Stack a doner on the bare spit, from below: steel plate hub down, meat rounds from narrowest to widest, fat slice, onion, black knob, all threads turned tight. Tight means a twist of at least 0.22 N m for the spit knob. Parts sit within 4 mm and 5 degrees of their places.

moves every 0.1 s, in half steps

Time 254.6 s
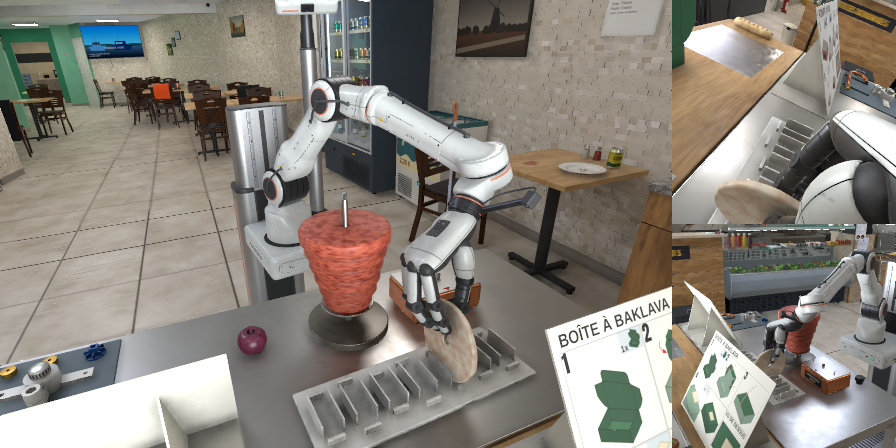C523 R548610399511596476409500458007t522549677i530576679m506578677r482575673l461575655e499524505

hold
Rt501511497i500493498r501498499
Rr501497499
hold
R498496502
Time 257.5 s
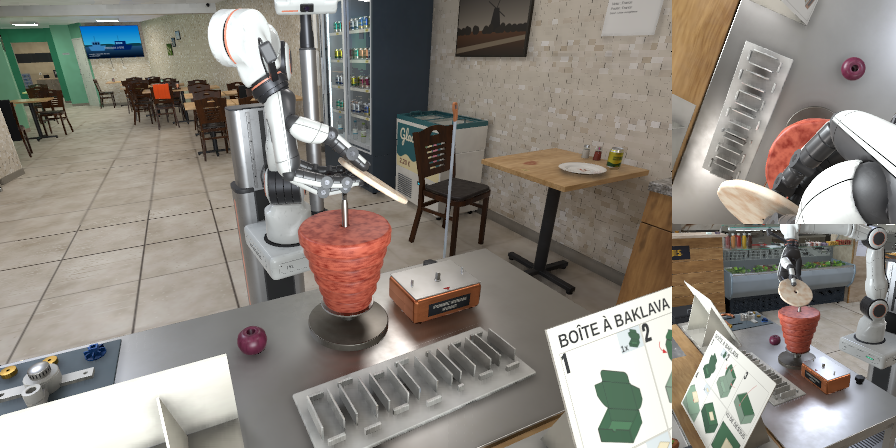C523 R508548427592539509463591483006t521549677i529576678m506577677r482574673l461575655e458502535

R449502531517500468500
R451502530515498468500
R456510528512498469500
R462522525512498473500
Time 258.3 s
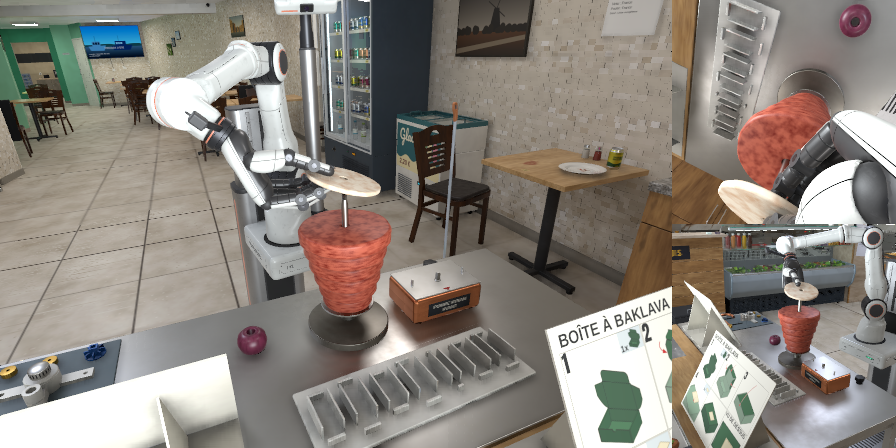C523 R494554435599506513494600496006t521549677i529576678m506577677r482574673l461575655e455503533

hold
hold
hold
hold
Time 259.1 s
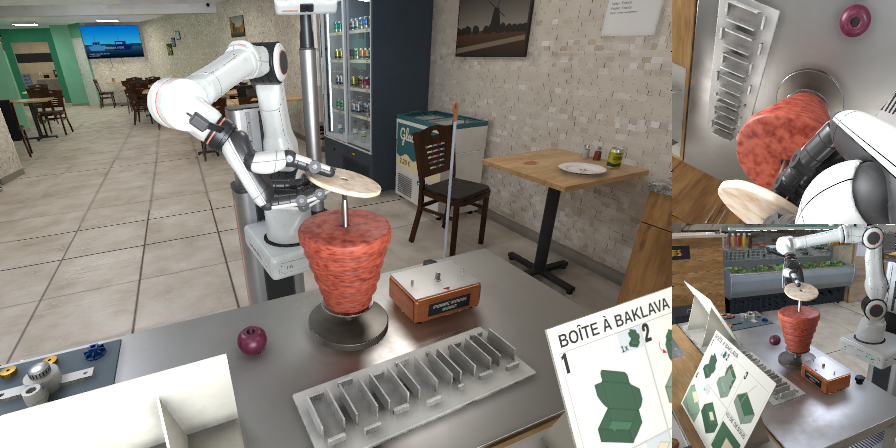C523 R495554435599507513494600496006t521549677i529576678m506577677r482574673l461575655e455503534

hold
hold
R500506498498500502500
R499516494497500504500
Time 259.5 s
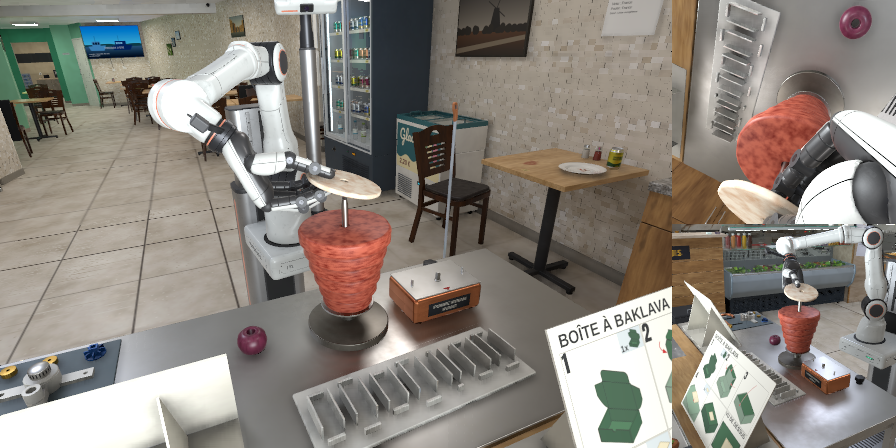C523 R495555435599508513493600495006t521549677i529576678m506577677r482574673l461575655e455503533

R501514496497500504500
R500508500497500506500
R500504502499500508500
R500506502499500508500
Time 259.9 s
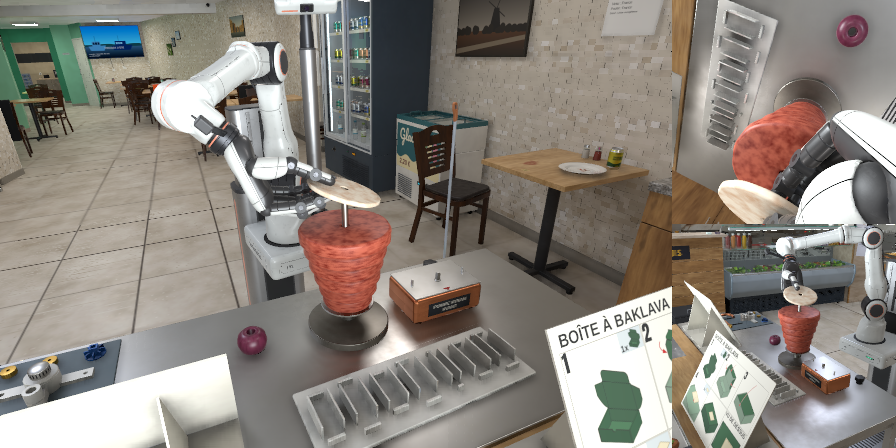C523 R494558434598512513488599494006t521549677i529576678m506577677r482574673l461575655e455503533

R502506502499500508500
R502504502499500508500
R500504500499500508500
R500504500499502508500
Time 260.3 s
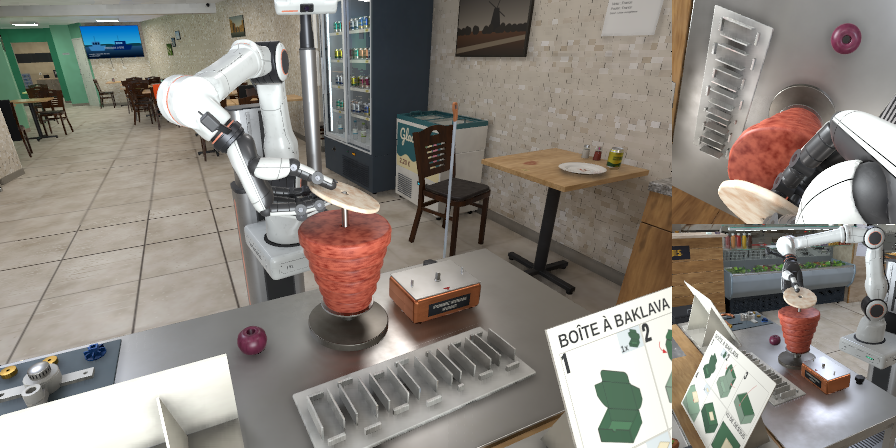C523 R495560434597519513482598493006t521549677i529576678m506577677r482574673l461575655e455502534

R500504502501500508500
R502504502499500508500
hold
R500500502500500502500
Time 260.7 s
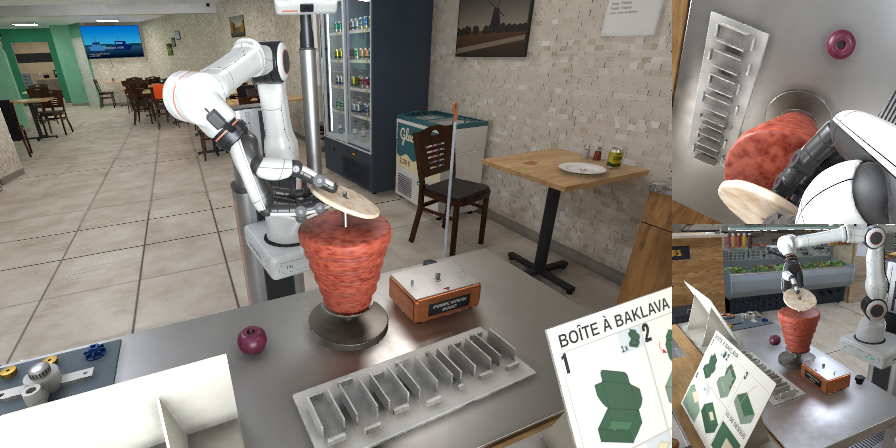C523 R495561434597523512478597493006t521549677i529576678m506577677r482574673l461575655e456502535

hold
R500498502
Rt500508498i500495498r500498499
R495498503501500504500t500503499i500498499r500499500
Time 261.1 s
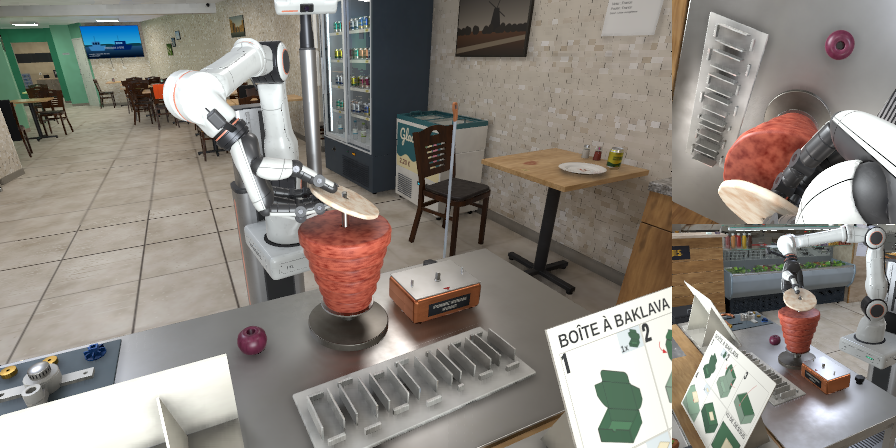C523 R495561434596524512477597493006t521549677i530576678m506577677r482574673l461575655e456502535

R494498503501502510500t500499500i500501500m500501500r500501500l500501500
R492498503500502512500i500501500m500502500r500502500l500502500
R490498503502502512500t500498500i500501500m500503500r500502500l500503500
R492500501502502512500t500497500i500501500m500503500r500502500l500503500
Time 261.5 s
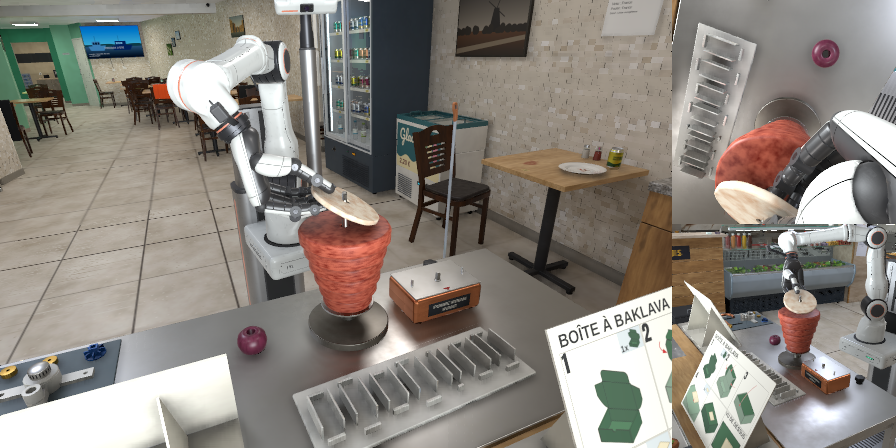C523 R493562434594532511468595495011t521547678i530579679m506580677r482576674l461577655e456502536

R494500501502502512500t500495499i500508500m500506500r500506499l500507500
R494502501500502512500t500493499i500513499m500510500r501514500l500514500
R492504501500500514500t500496499i500510499r500513499
R492504501498500514500t500499500l500510500
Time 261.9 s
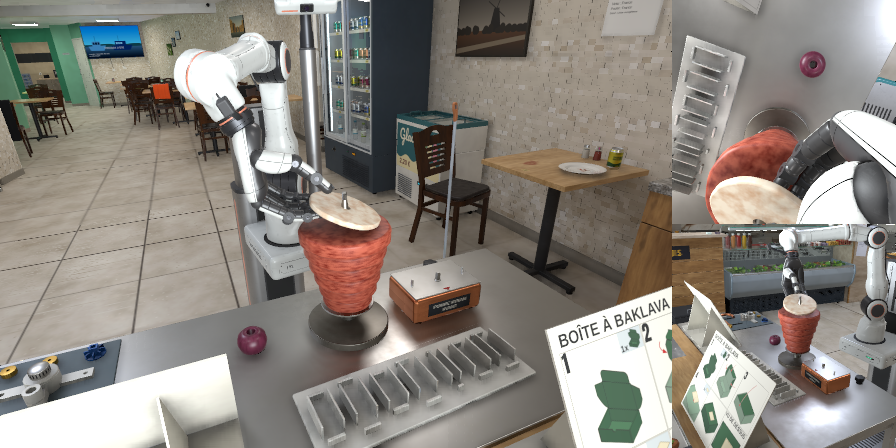C523 R491563434590542511458591495029t521541676i530591678m506590678r482590673l461591655e457502537

R494504499498500512500t500501500m500502500
R494506501498500512500i500499500r500501500
R492506501498500514500t500501500
R492506501498500514500m500499500
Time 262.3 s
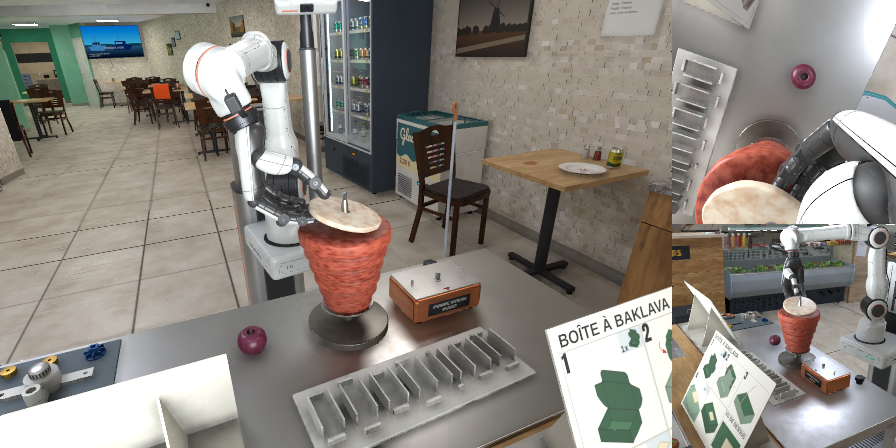C523 R489565434586550510450586494028t521542677i530591678m506592678r482592673l461595655e457502538

R494504499498500512500
R494504499498500512500
R494504501498500512500
R494504501501500510500
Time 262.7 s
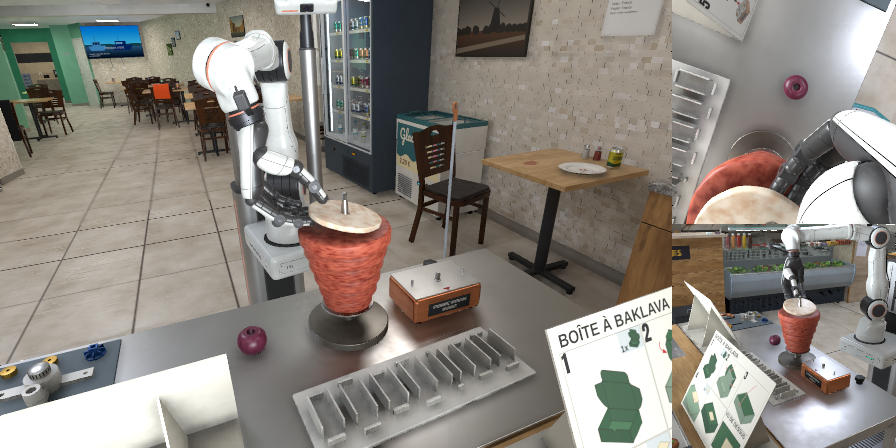C523 R488567434581558509443582493028t521542677i530591678m506591678r482592673l461595655e457502539

R490506501501500510500i500499500
R484506500499500508500
R478504501
R472502498
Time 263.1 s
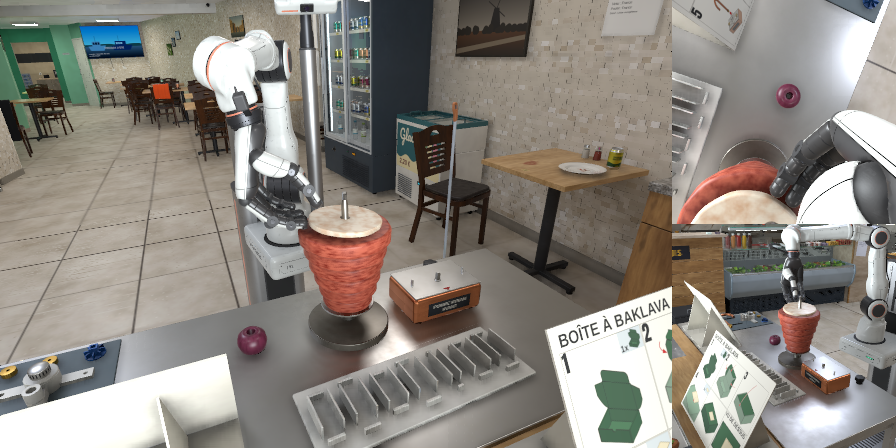C523 R484568434578561509439579493028t521542677i530590678m506591678r482592673l461595655e457502539

R466500497
R462498497
R460498498
R474498498
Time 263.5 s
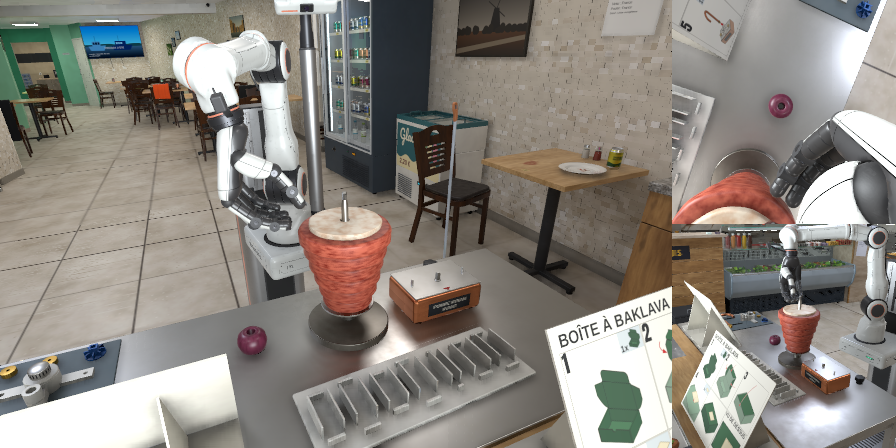C523 R477568433579561509439579493027t521542677i530590678m506591678r482592673l461595655e457502537

R490498501
hold
hold
R492486499
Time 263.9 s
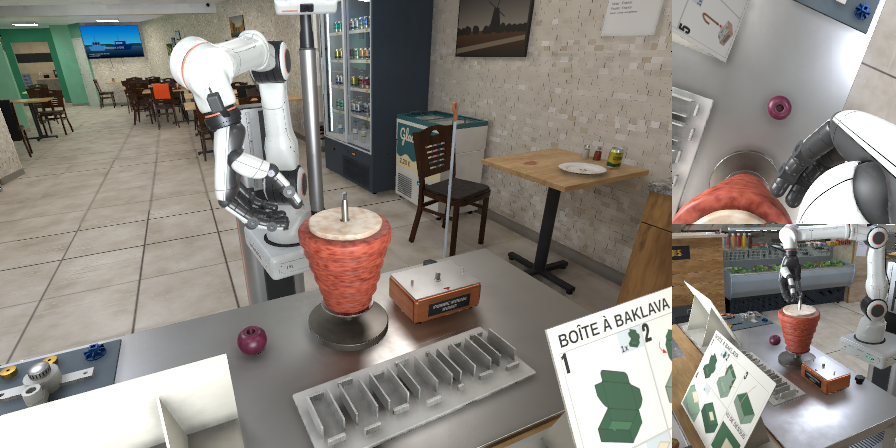C523 R476568433578561509439579493027t521542677i530590678m506591678r482592673l461595655e457502537

R484470498
R476456499
R472452498500500502500
R476458497
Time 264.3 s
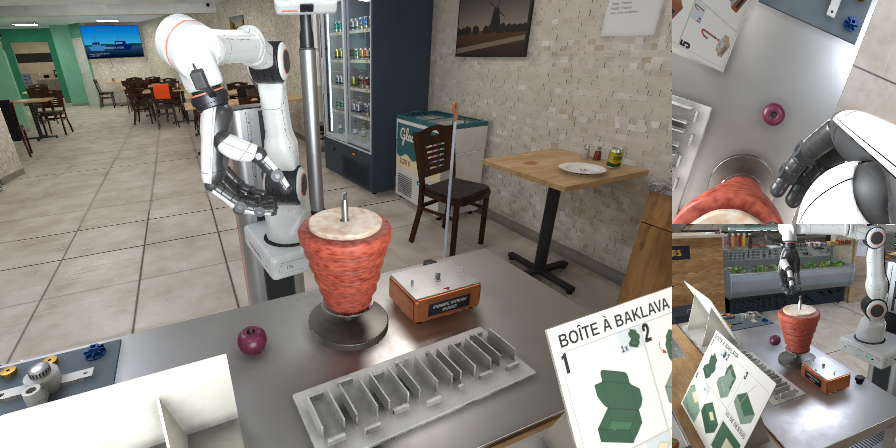C523 R470559432578562509438578493027t521542677i530590678m506591678r482592673l461595655e456502536

R482468498
hold
R498494502
hold
hold
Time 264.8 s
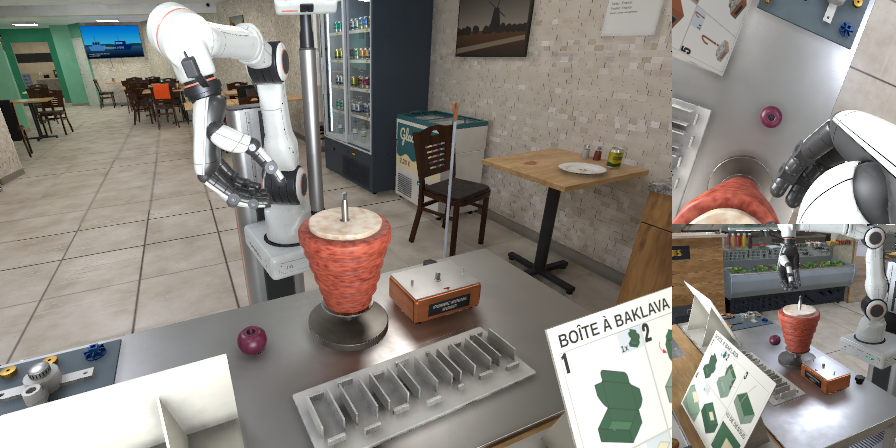C523 R469556432578562509438578493027t521542677i530590678m506591678r482592673l461595655e456502535

Ri500501500
Rt500494501i500509502m500503501r500498499
Rt500477503i501524503m500518503r501484489l502492498
Rt500462502i503543502m502539503r503468465l508470482
Rt500453497i503542498m503544500r504468437l510460454
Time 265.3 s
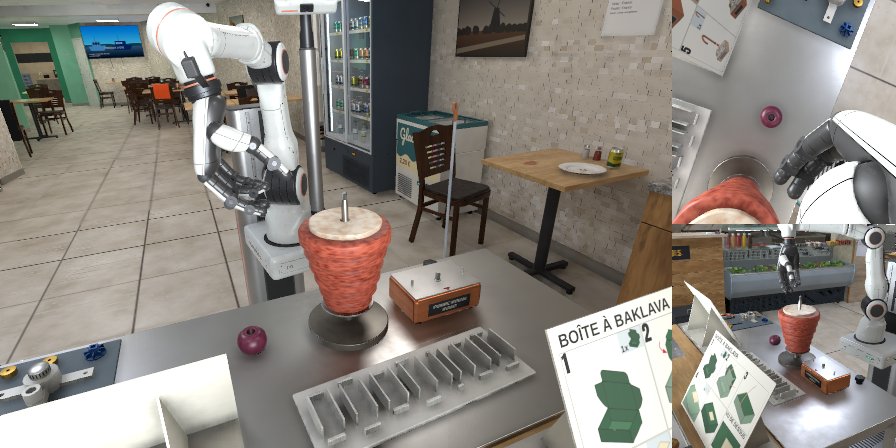C523 R468556432578562509438578493058t521526679i531609681m506603680r483579664l463588653e456502535

Rt501466496i502526496m503530499r502486441l506474441
Rt501481496i501513496m502521496r501498468l500494454
Rm501511498r500503490l499502479
Rr500501495l500502495
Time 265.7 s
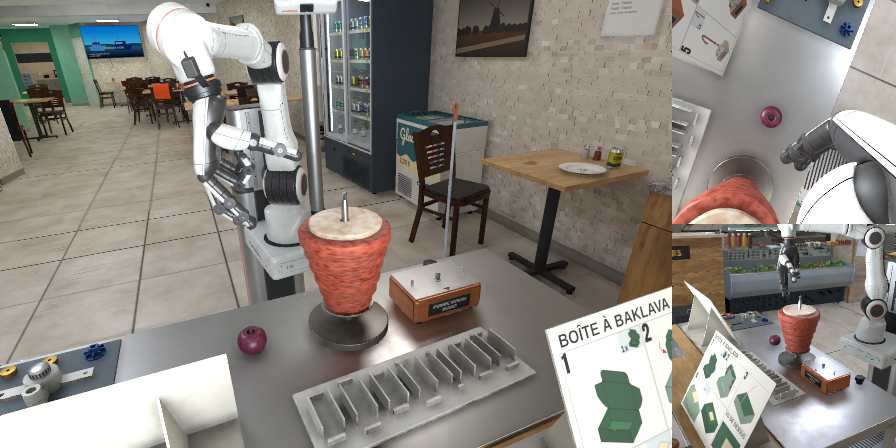C523 R468556432578562509438578493136t522485675i533643679m509648678r486556598l469555587e456502535

Rm500501500r500500497l501500498
Rr500500497
Rt499507502i501502499m500498500l500500499
R498506500498494502500t499514502i501497500m500493500
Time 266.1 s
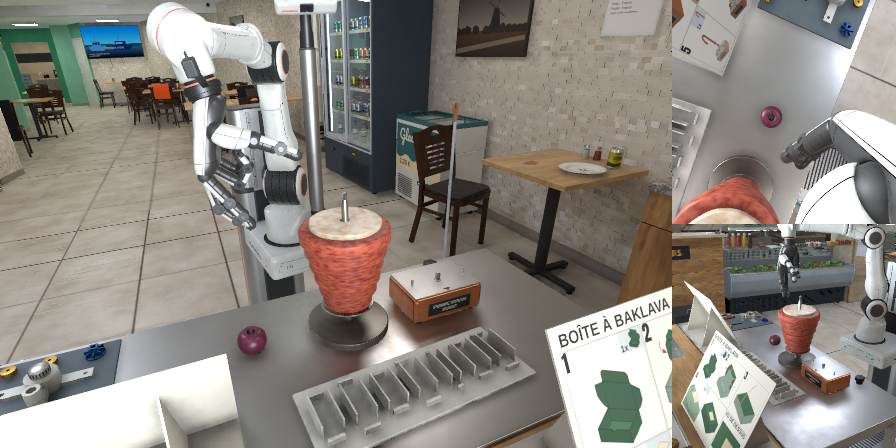C523 R469556432578562509438578493136t522486675i533642679m509649678r486557594l470555585e456502535

R497514495494484503500t500517501i500493499m500489500
R495520491487476504500t500512500m500489500
R493526491485470506500t500510500i500498498m500489500
R493528493483468508500t500506500i500495499m500488500
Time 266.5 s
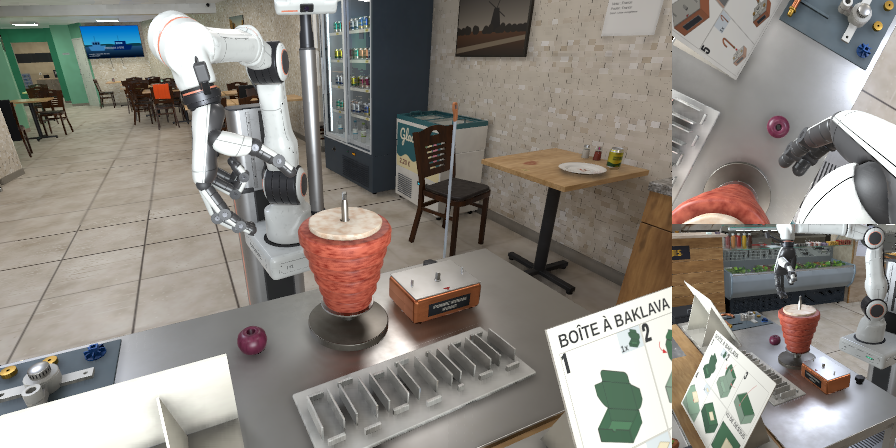C523 R467560430574565517439575476109t521504677i533635678m509635678r486557594l470555585e455502534

R493530491483470508500t500506500i500490500m500488500
R493528491483470508500t500504500i500490500m500495500
R491528491483468510500i500496500m500496500
R493528493481468507500t500499500i500501500m500499500
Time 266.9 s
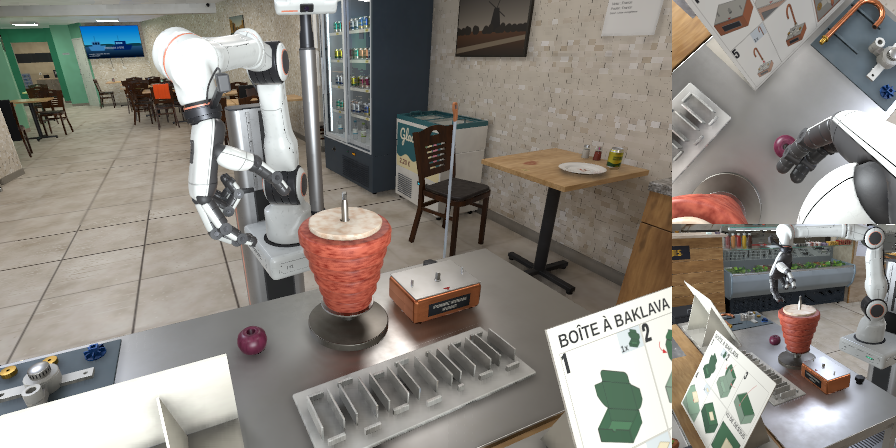C523 R465567428565572526444568453092t521510677i533624678m509624678r486557594l470555585e456502534

R493528493481470507500t500503500i501500500m500497500r500500499l501500499
R493528493483470508500t500499500i501500500m500499500r499500500l501500500
R493528493483470508500t500501500i500501500
R493528493483470508500t500504500i499498500m500498500r500501498l500500499
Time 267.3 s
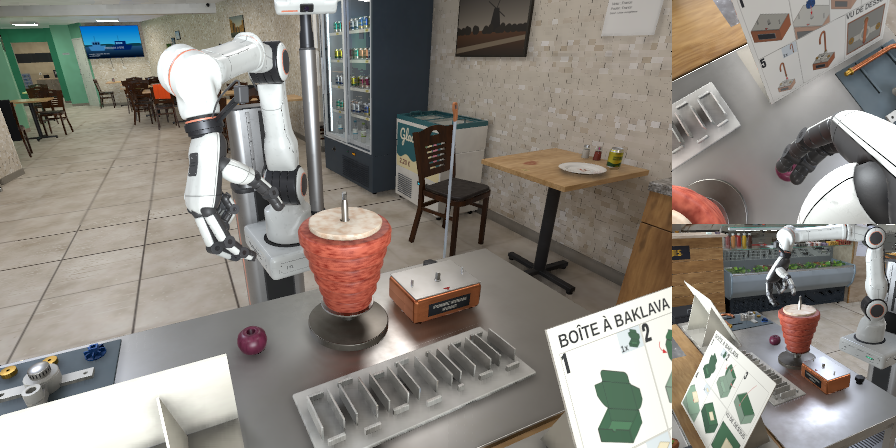C523 R463574427554578531455558432092t521511677i534625678m509622678r485557594l470555585e456502535

R493526493481470507500t500500499i500497500m500500499r500501500l500500501
R493528493481470507500t500502500i500499500m500499500l500500499
R493528495481470507500t500498500i500499500m500501500r500500501l500500501
R495528495483468508500
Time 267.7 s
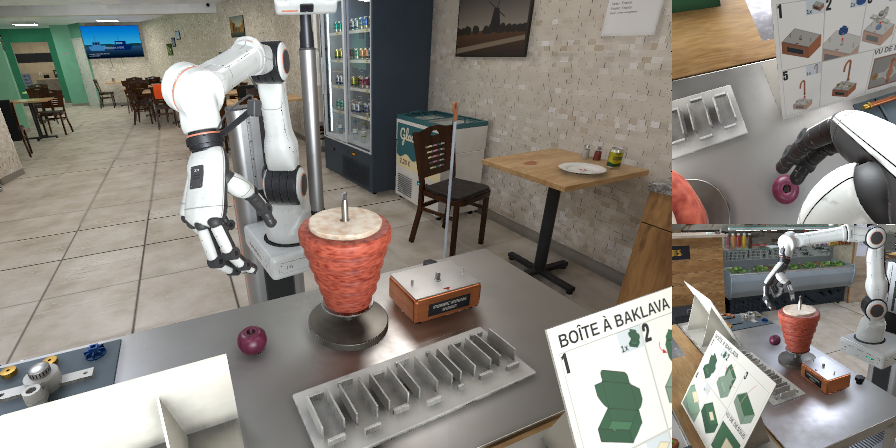C523 R461581425542585532471546416088t521513677i534623678m509621678r486557594l469555584e456502536

R495528495483468508500
R495530495481468507500t500499500l501500500
R493528495481470507500
R493528495483470508500
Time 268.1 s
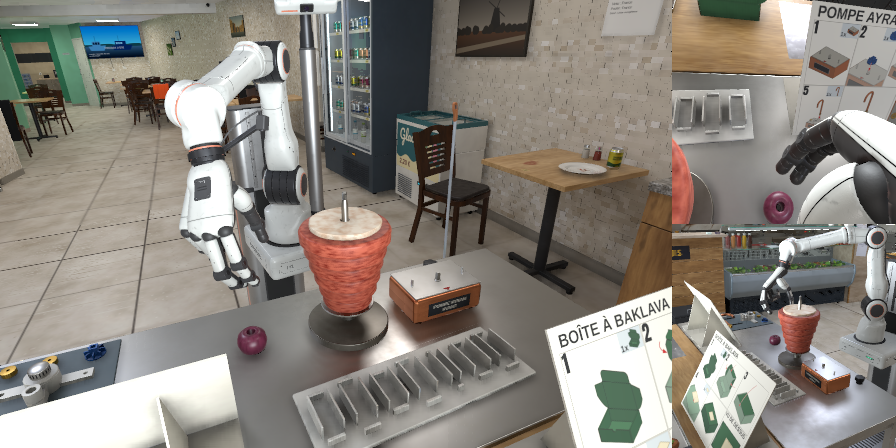C523 R459588423529591529491533406090t521511677i534623678m509622678r486557594l470555585e456502537

R495530495483470506500
R495530495483470506500
R492528497483468508500
R492530497483468508500
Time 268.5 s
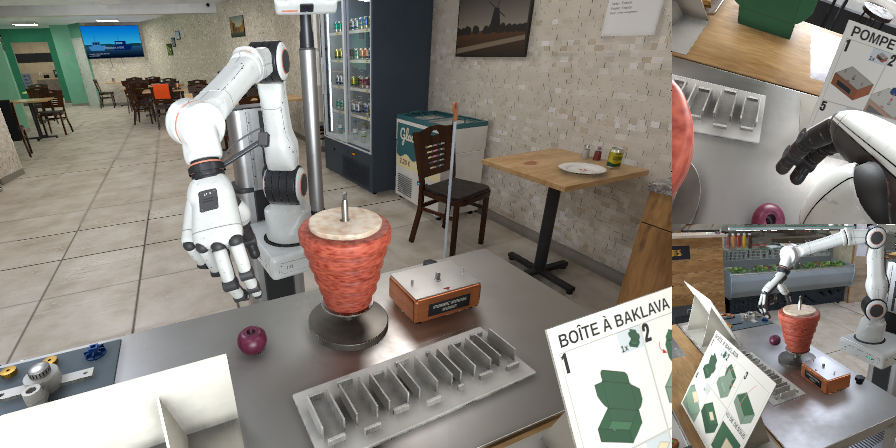C523 R457595422518595524513522403090t521511677i533623678m509622678r486557594l470555585e456502537

R492530497483470506500
R494530497483470506500
R494528497483468506500
R492530497483468506500
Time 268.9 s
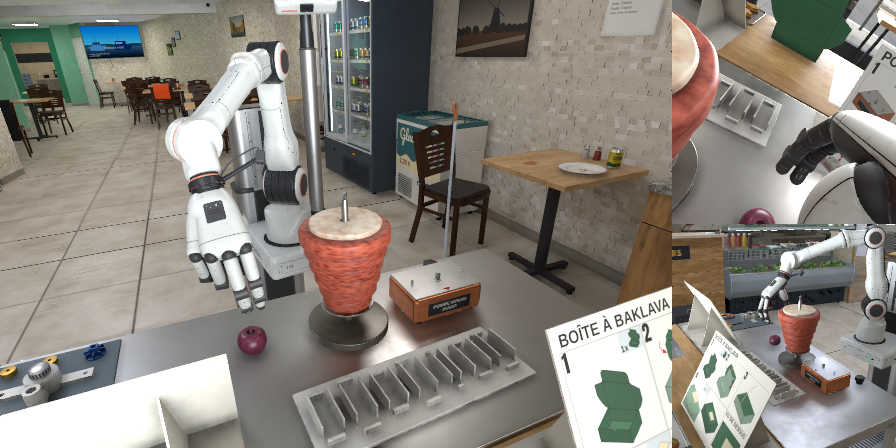C523 R455602420508599515535511407090t521511677i533622678m509622678r486557594l470555585e455502535

R490530497483470506500
R492536497483468508500
R492542497483470508500
R494550499487478504500
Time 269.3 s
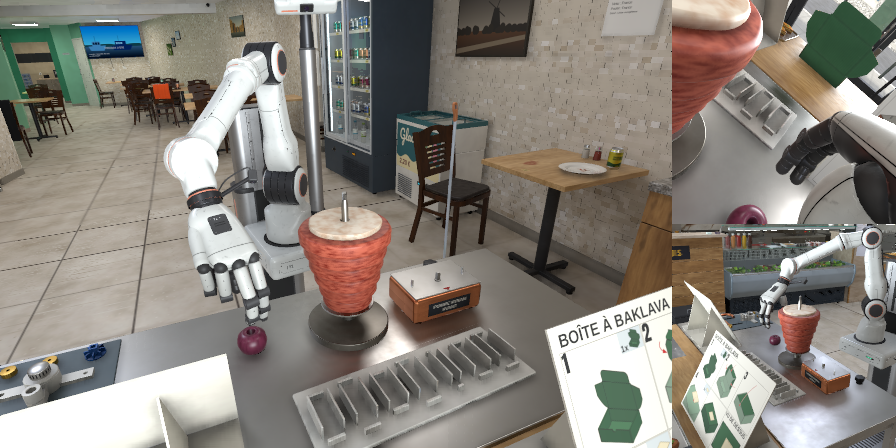C523 R453610418501600503556502417090t521511677i533622678m509622678r486557594l470555585e454503532

R496552499494488501500
R500536502
R500514502
hold
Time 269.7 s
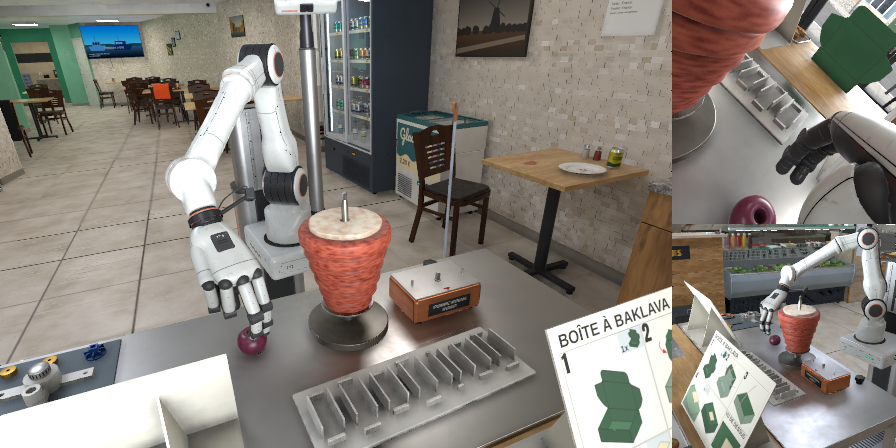C523 R453617418500600501560501420090t521511677i533622678m509622678r486557594l470555585e452504529

hold
R504516503498500500500
R508536503
R506550503
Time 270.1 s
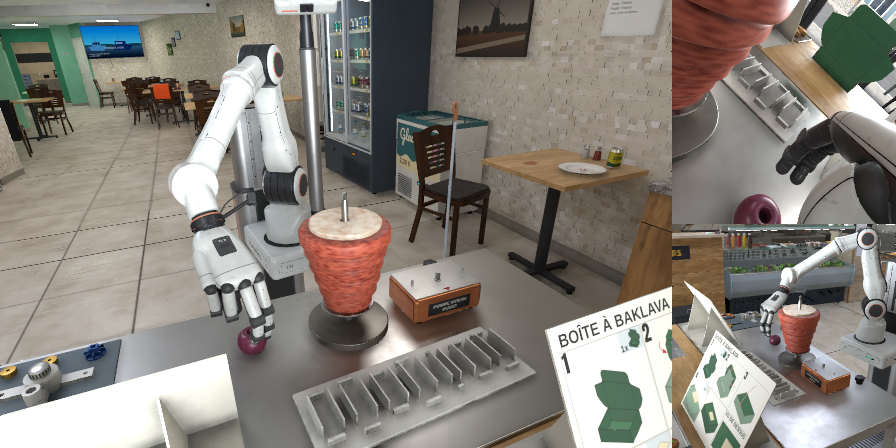C523 R453621419500600500560500420090t521511677i533622678m509622678r486557594l470555585e452504527

R504550501
R502544500
R500532502
R500516502
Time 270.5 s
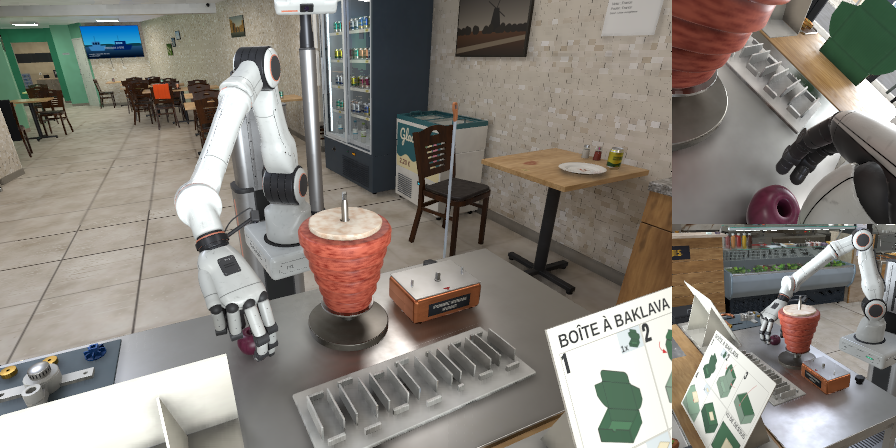C523 R454631419500600500560500420090t521511677i533622678m509622678r486557594l470555585e451505522

hold
hold
Rt500503500i500498500m500497500
Rt500505500i500496500m500495500
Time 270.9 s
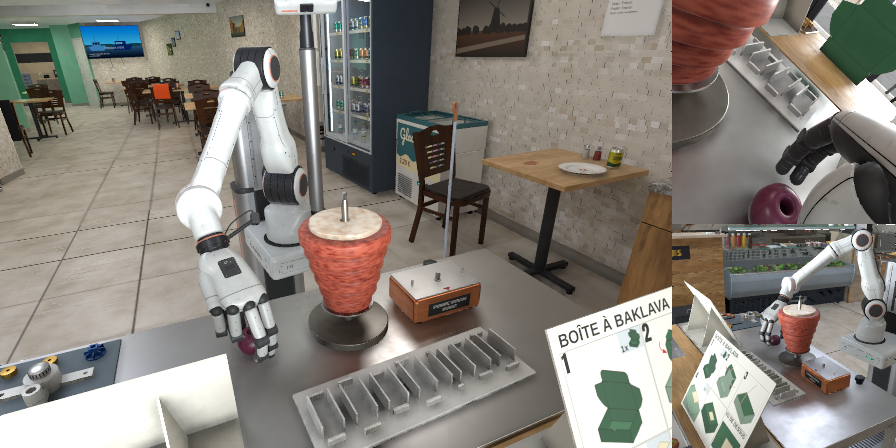C523 R454631419500600500560500420087t521513677i533621678m509620678r486557594l470555585e451505522

Rt500505500m500495500
Rt500505500i500496500m500495500
Rt500504500i500496500m500495500
Rt500504500i500495500m500495500
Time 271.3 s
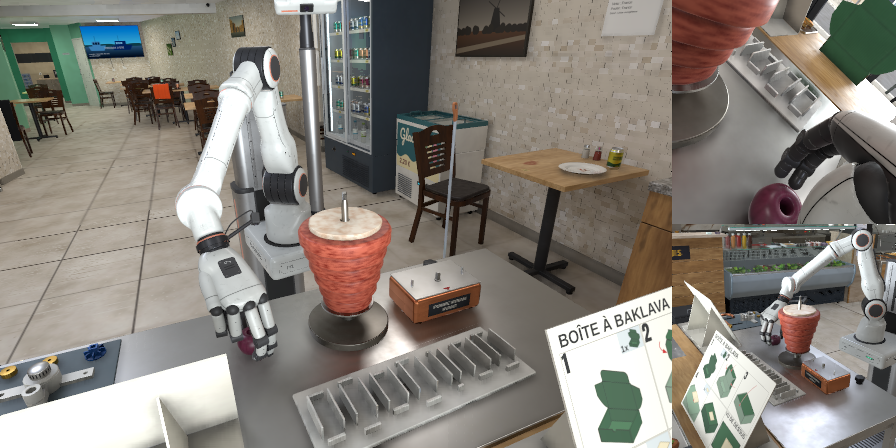C523 R454631419500600500560500420075t522519677i533616678m509613678r486557594l470555585e451505522

Rt500504500i500495500m500495500
Rt500504500i500495500m500495500
Rt500504500i500495500m500495500
Rt500504500i500495500m500495500
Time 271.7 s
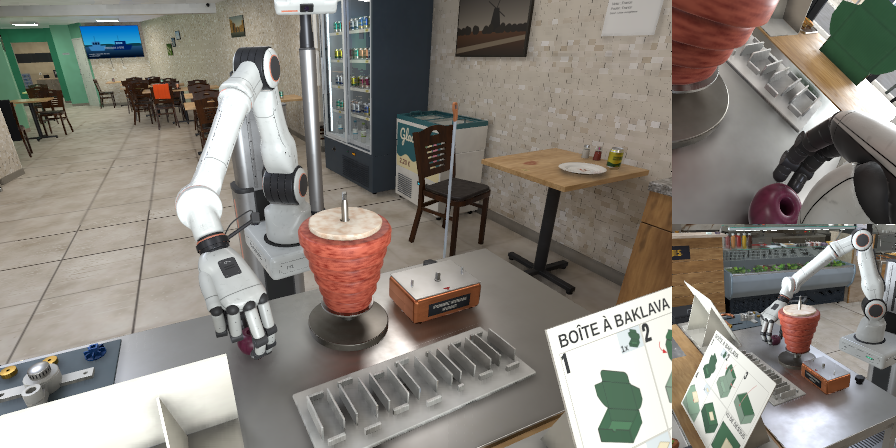C523 R454631419500600500560500420064t522523677i533609678m509607678r486557594l470555585e451505522

Rt500504500i500494500m500495500
Rt500504500i500494500m500495500
Rt500499500i500494500m500495500
Ri500494500m500500499
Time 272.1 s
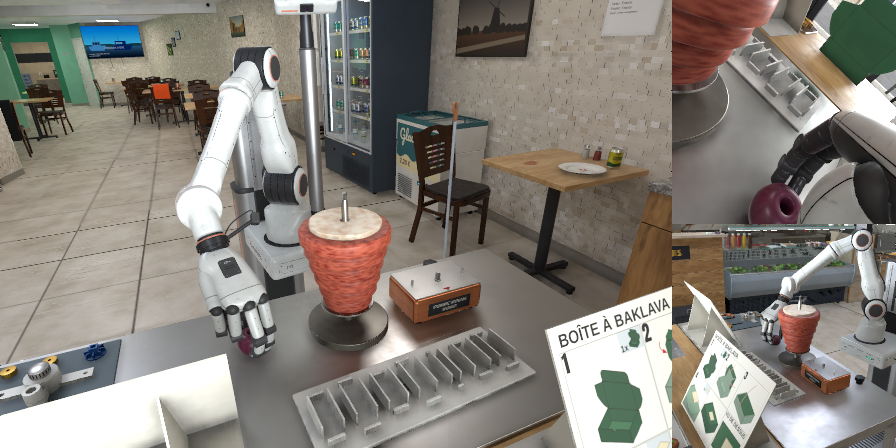C523 R454631418500600500560500420057t522524677i533602678m509602678r486557594l470555585e451505522

Rt500505499i500498499m500499499
Rt500513499i500498499m500496499r500500497l500501497
Rt501519497i499495498m500493498r500500496l501500496
Ri499492498m500492498r500500496l501501496
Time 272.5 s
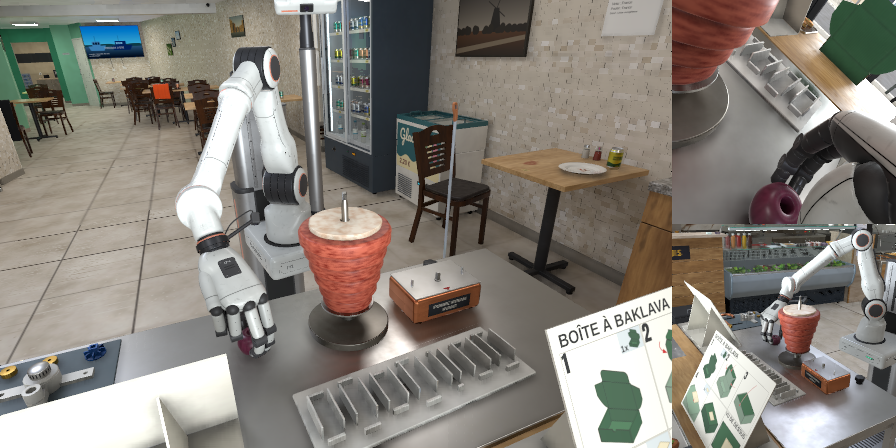C523 R454631419500600500560500420054t522527676i534603678m509602678r486557590l470556582e451505522

Ri499491499m500491498r500500496l501501496
Rt501516498i499491499r500500496
Rr500501496l500501497
Rr500501496l500501497
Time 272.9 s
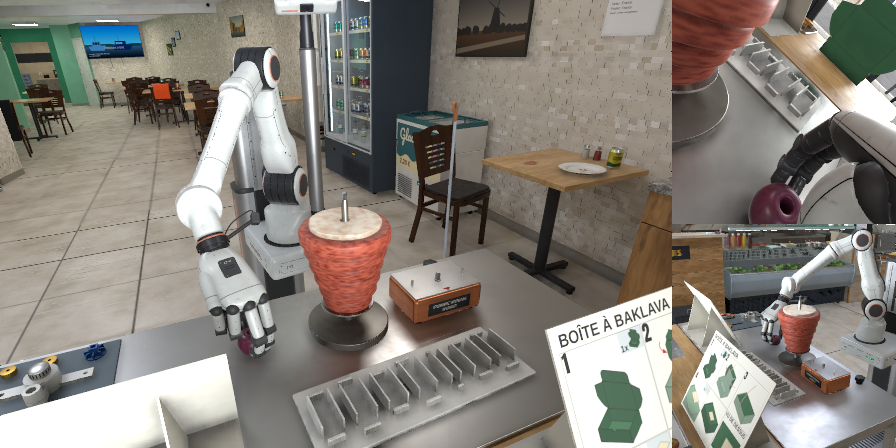C523 R454631418500600500560500420054t522527677i534602678m509602678r486558586l470557577e451505522

hold
R500496502t501517497r500501496l500501497
R500478502
R500456502r499501497l500501497
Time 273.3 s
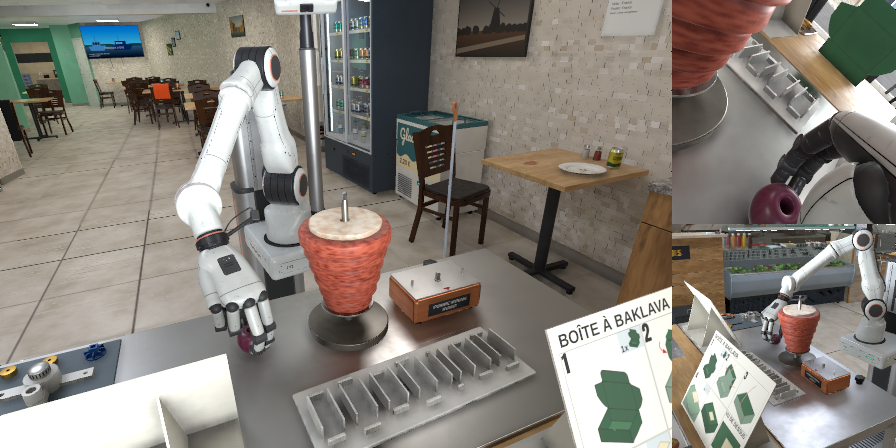C523 R454628419500600500560500420054t522527677i534602678m509602678r486559581l469559574e451505523

R500428502
R504410503500498500500r499502498
R509396505500496500500
R515392508502496500500
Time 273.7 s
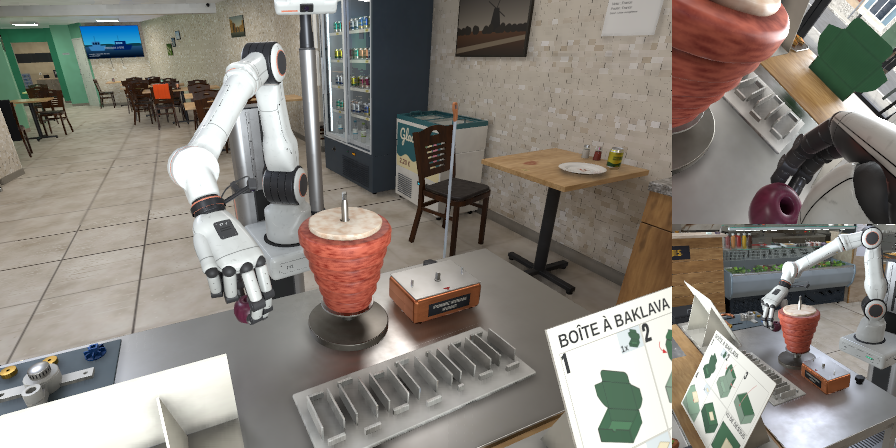C523 R455609419500600499561499421054t522527677i534602678m509602678r485560579l469559572e454503533

R523392511502494500500
R529392512502490500500
R535392513502488500500
R539396513502488498500
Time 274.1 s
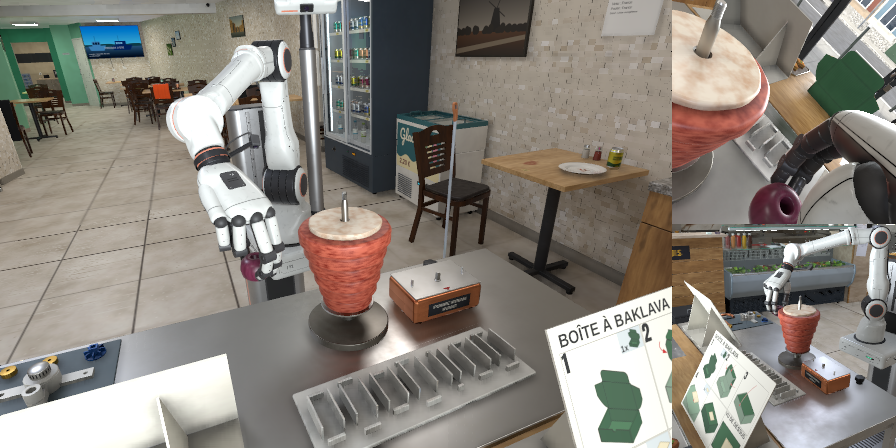C523 R460589421500600499566499425054t522527677i534602678m509602678r485560579l469559572e456502542

R542398516502488498500
R548402519502490500500
R558406522502490500500
R565412525502490498500
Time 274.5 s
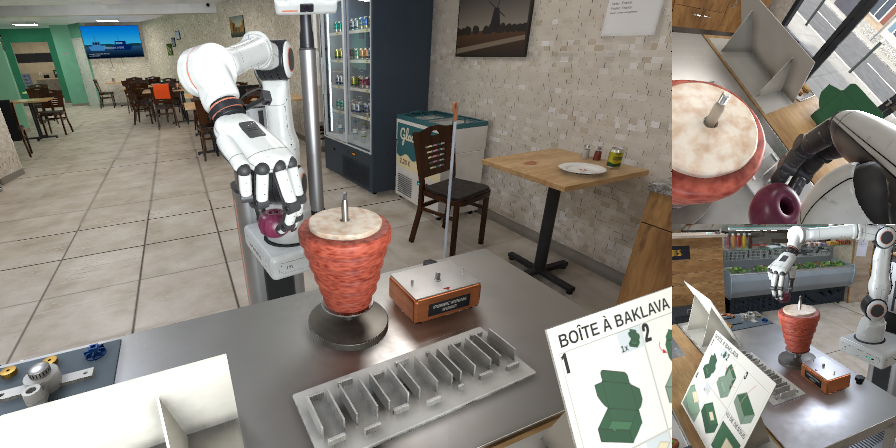C523 R473566426499600499572500431054t522527677i534602678m509602678r485560579l469559572e458501547

R573420528502490498500
R579428529500492498500
R585434530500492498500
R584440532500494498500
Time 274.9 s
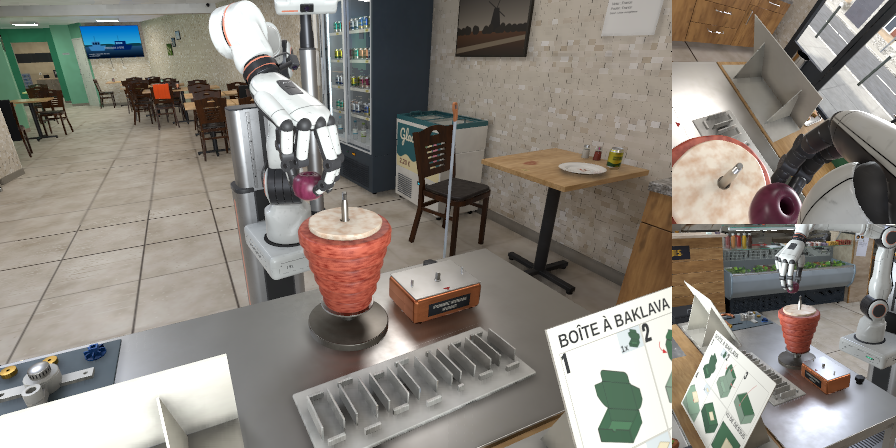C523 R490551432499600499577500436054t522527677i534602678m509602678r485560579l469559572e458501552

R582450532500494498500
R573464528500494498500
R548498517
R521526507
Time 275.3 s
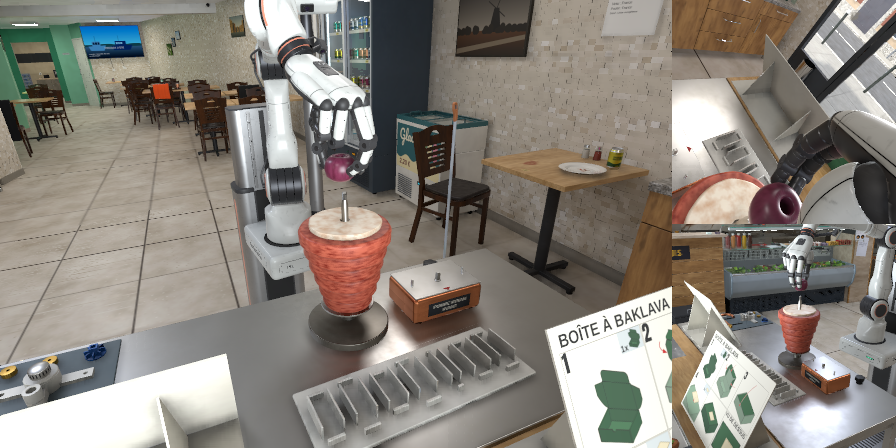C523 R503547437499600499578500438054t522527677i534602678m509602678r485560579l469559572e457502554

R506524503
R500508502500498498500
hold
hold
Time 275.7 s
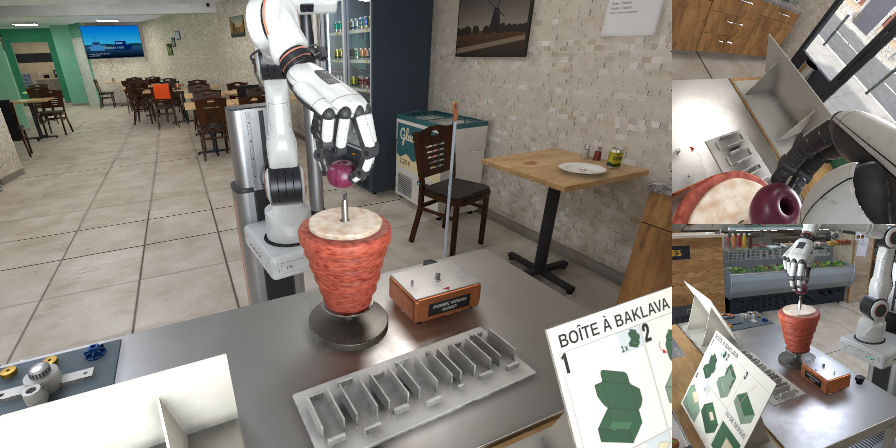C523 R503549437500600500579500438054t522527677i534602678m509602678r485560579l469559572e457502554

R500498500
Rt502517497m499491497r500501500
R500500502498500500500
R501506506492500503500
R501510508489500505500
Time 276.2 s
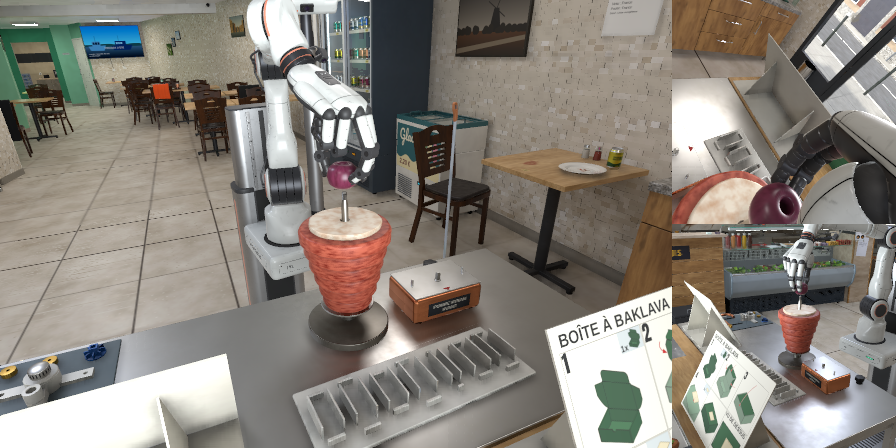C523 R504550437499600497579499438054t522527677i533602678m508601677r486561580l469559572e456502556

R501516506
R500520502
R498522500
R498520500
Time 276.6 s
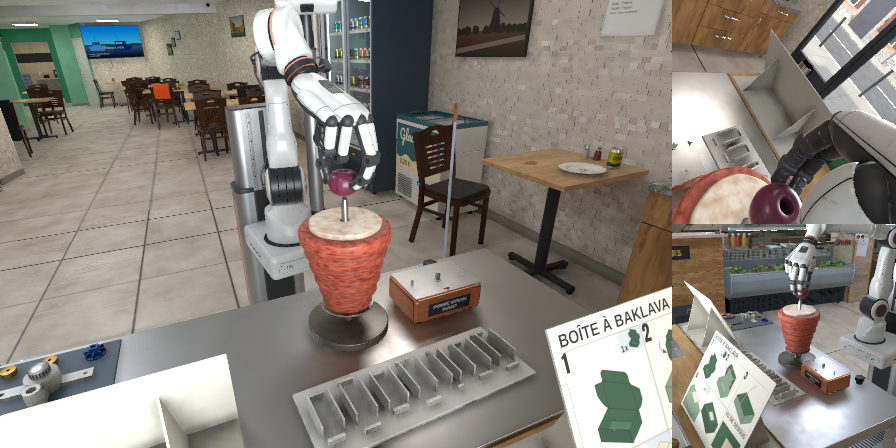C523 R504554438498600495579498438054t522527677i533602678m508601677r486561580l469559572e456502558

R498524500
R500528500
R500536502
R500538502
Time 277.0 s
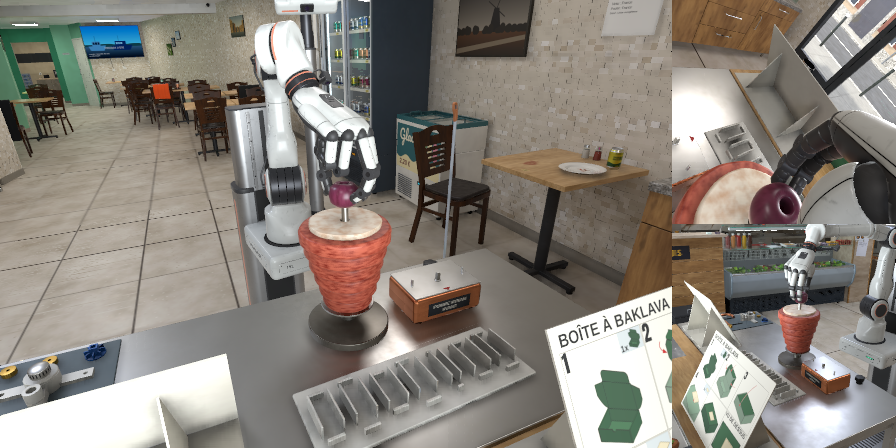C523 R504561438498600495579498438054t522527677i533602678m508601677r486561580l469559572e456502559

R498532502
R499520504
R499510504
hold
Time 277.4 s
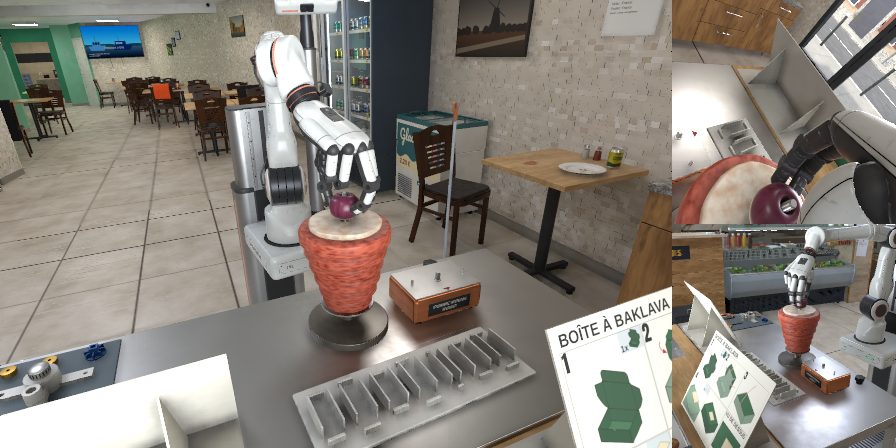C523 R504566438498600494579498438054t521527677i533602678m508602677r486561580l469559572e456502559

hold
hold
Rt501508499i500496499m500495499
Rt500499500i500499500m500499500
Ri500501500m500501500
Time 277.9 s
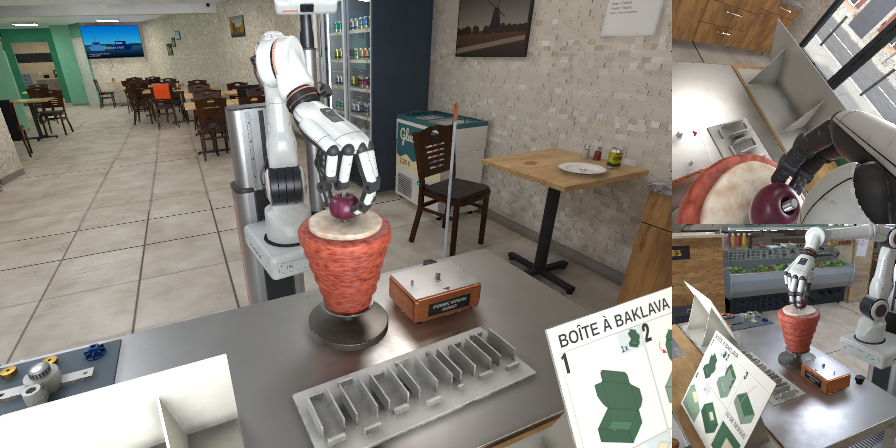C523 R504566438498600494579498438056t521526677i534603678m508603678r486561580l469559572e456502559

Rt500499500i500502500m500501500
Rt500498500i500502500m500502500
Rt500497500i500503500m500502500
Rt500492500i500509500m500509500r500497504l501498504
